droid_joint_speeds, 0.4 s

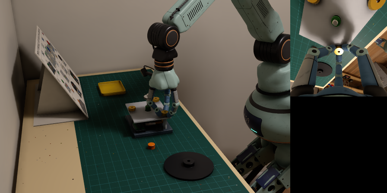R joints -24 23 89 -5 59 -155, 467 210 76, -1 -1 -100, -100 -2 1, 20, tips 0 -18 146, 16 8 148, -15 10 147. Torso joints 187. Base. Camera 779 1306 621, -20 -90 -40, -97 23 -3

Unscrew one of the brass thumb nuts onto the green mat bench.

[0.00, -0.01, 0.01, -0.01, 0.00, -0.31, 0.79, 0.000, -0.011, 0.000, 0.012, 0.010, 0.000, -0.014, 0.007, -0.001, 0.000, 0.000, 0.000, 0.000]
